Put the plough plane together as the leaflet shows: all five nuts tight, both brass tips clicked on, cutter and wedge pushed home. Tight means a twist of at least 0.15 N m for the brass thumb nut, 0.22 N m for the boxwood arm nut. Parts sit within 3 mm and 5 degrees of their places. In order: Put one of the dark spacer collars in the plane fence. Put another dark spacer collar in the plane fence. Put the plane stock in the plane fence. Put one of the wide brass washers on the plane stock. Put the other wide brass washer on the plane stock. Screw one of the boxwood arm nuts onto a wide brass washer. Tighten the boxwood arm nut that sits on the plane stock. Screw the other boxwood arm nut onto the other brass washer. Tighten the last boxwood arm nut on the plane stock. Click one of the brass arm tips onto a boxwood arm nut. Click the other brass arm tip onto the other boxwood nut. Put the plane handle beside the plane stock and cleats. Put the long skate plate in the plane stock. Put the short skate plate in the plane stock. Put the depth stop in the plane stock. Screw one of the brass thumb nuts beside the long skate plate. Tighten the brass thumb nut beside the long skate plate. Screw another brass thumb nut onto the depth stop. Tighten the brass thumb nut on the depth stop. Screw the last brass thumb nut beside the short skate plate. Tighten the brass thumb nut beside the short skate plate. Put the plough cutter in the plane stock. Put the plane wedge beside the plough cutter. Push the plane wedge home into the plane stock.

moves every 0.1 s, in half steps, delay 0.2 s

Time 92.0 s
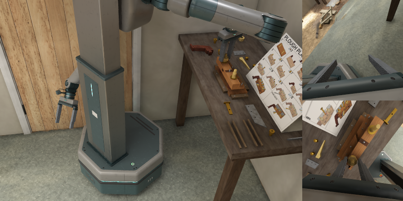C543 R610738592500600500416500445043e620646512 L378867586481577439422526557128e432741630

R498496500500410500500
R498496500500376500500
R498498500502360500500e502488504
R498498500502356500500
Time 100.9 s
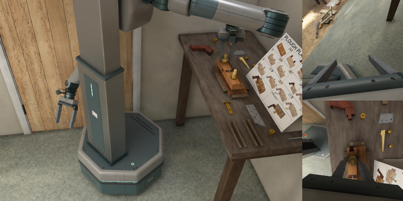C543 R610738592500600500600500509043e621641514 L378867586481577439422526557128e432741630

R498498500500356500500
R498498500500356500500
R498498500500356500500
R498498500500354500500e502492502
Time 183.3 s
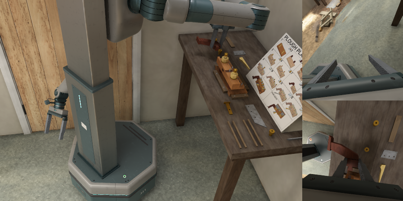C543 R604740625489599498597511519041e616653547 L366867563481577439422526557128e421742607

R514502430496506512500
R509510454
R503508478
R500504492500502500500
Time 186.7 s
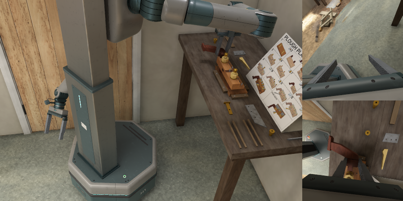C543 R608741609492600499599508515041e617650529 L366867563481577439422526557128e422742607

R496504500
hold
hold
R498498500502500500500
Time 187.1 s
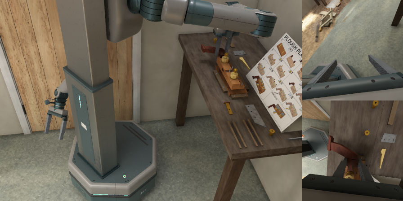C543 R608742609499600500599501516041e617650529 L366867563481577439422526557128e422742607

hold
hold
hold
R498504500
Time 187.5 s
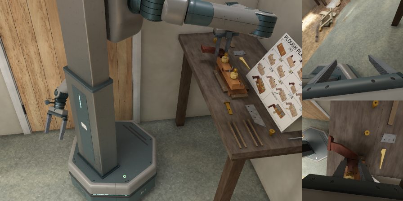C543 R608742609499600500599501516041e617650528 L366867563481577439422526557128e422742607

R496512498
R496522498
R496526498
R496524500
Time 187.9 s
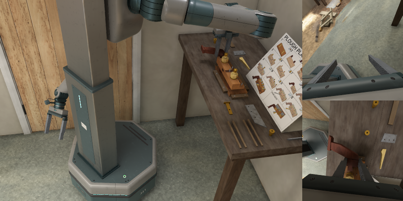C543 R608744609500600500599500516041e617651528 L366867563481577439422526556128e422742607

R496520500
hold
R498504500500500500500
hold
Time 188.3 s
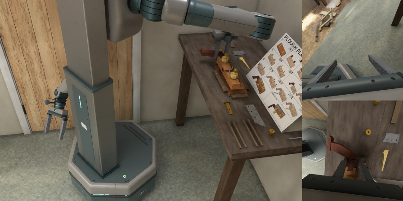C543 R608748609500600500599500516041e617653529 L366867563481577439422526557128e422742607

hold
R498500498500500500510
hold
hold
R498498500
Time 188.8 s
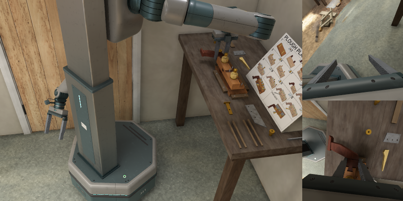C543 R608748609500600500599500516041e617654529 L366867563481577439422526557128e422742607

R498490500
R496478500
R498458500
R498434500
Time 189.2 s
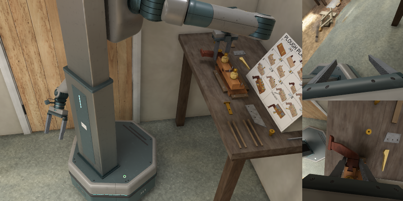C543 R608748609500600500599500516051e617654529 L366867563481577439422526557128e422742607

R500414490
R501402472
R508416438500500500507e498452432
R514444406
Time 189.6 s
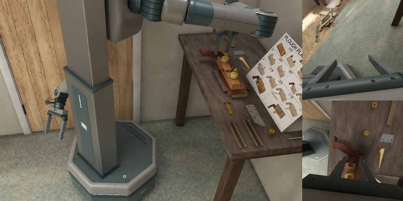C543 R608737608500600500599500516051e617650527 L366867563481577439422526556128e422742607

R517474380
R519492367
R521498365
R521498365498502500500
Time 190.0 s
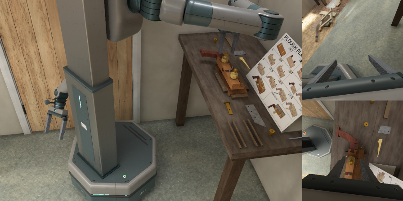C543 R611729593500600501599500516058e616643512 L366867563481577439422525557128e421741607

R519498365
R519498365
R521502365
R527508367
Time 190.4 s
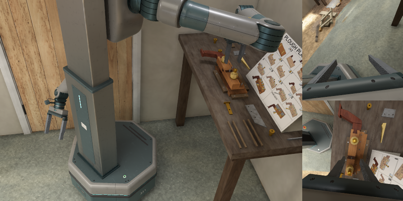C543 R614729570500600501599500516058e609642490 L366867563481577439422525557128e421741607

R535524375
R545544389
R553562401
R560574406
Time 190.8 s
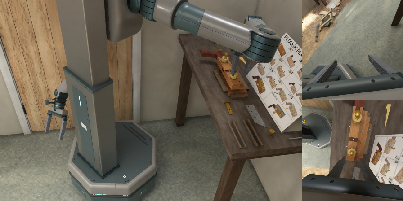C543 R619731548500600501599500515058e599640472 L366867563481577439422526557128e421741607

R560576412
R556574421
R542564439
R525552461
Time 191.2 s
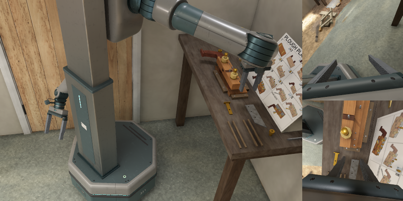C543 R629744533499600500599501515058e594640465 L366867563481577439422526557128e421741607

R510536482
hold
hold
hold
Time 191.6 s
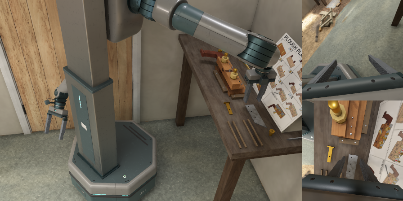C543 R634753526499600500599501515058e594641465 L366867563481577439422526557128e421741607

hold
R500508502
R502520502
R502536502
R500546502500500498500
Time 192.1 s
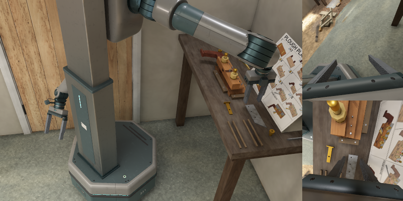C543 R634753526500600500599500515058e594641466 L366867563481577439422526557128e421741607

R500542500
R498532498
R498516500
hold
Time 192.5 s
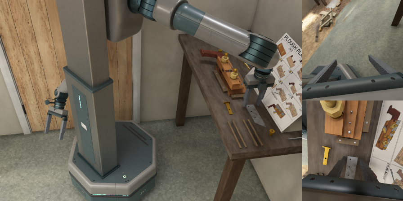C543 R634760527500600500599500515058e596644468 L366867563481577439422526557128e421741607

hold
R498500500500500500460
R498500500500500500460
R498500500500500500460
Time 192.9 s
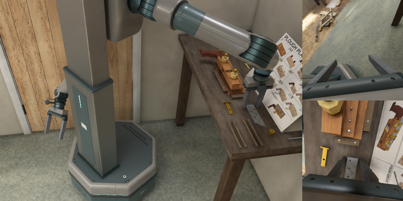C543 R634762526500600500599500515058e597644469 L366867563481577439422526557128e421741607

R498500500500500498490
R498498500500500498490
R498486500500500500490
R500472502
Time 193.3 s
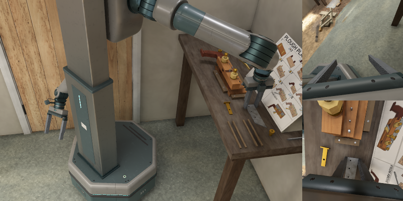C543 R634763526500600500599500515043e597645469 L366867563481577439422526557128e421741607

R504446510
R509428522
R519412544502500500500
R530404561504500500500e514484514
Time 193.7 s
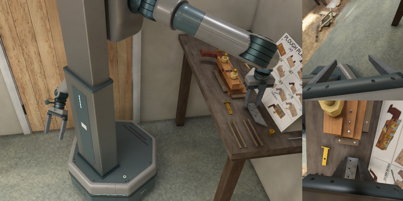C543 R635759527500600500599500515043e596643468 L366867563481577439422525557128e421741607

R538400577506500500500
R540398583506500500500
R534402589506500502500
R524406595506500502500
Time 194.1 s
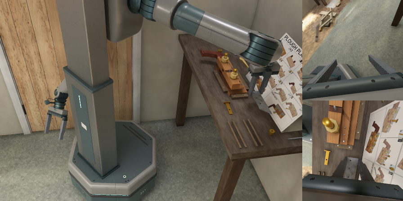C543 R639744536500600503599500515043e597641469 L366867563481577439422526557128e421741607

R507420608506500500500
R489434616506500500500
R465454621506500500500e536492563
R447472621508500500500
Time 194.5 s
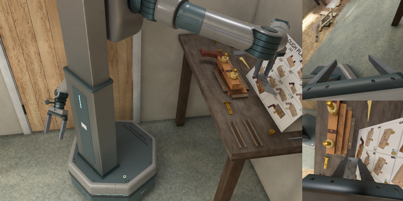C543 R644729551499600506599500515043e603640477 L366867563481577439422526556128e421741607

R435486622
R431494620506500502500
R429496620506500502500
R427498618508500502500e528506577
